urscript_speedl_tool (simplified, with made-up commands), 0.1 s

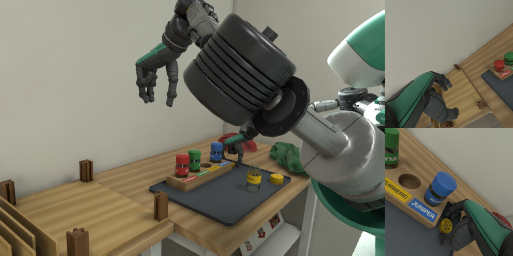R 182 430 1194, 1 100 0, -80 1 60, 47, tips 15 16 124, 24 77 125, 6 77 125, -10 40 66, -21 39 59. L -74 111 729, 0 100 -1, 78 0 -62, 52, tips 15 -13 125, 24 -80 125, 6 -80 125, -10 -41 66, -21 -39 59. Base. Camera 449, 1 24 97, 100 -5 0

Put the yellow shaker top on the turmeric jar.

right: speedl(in_tool([-0.008, 0.003, 0.007, 0.00, 0.00, 0.00]), a=5)
right: rq_move(128)
right: set_thumb([0.000, 0.000, 0.000])
right: set_index([0.000, 0.000, 0.000])
right: set_middle([0.000, 0.000, 0.000])
right: set_ring([0.000, 0.000, 0.000])
right: set_little([0.000, 0.000, 0.000])
left: speedl(in_tool([0.000, 0.000, 0.000, 0.00, 0.00, 0.00]), a=5)
left: rq_move(117)
left: set_thumb([0.000, 0.000, 0.000])
left: set_index([0.000, 0.000, 0.000])
left: set_middle([0.000, 0.000, 0.000])
left: set_ring([0.000, 0.000, 0.000])
left: set_little([0.000, 0.000, 0.000])
set_base([0.000, 0.000, 0.00])
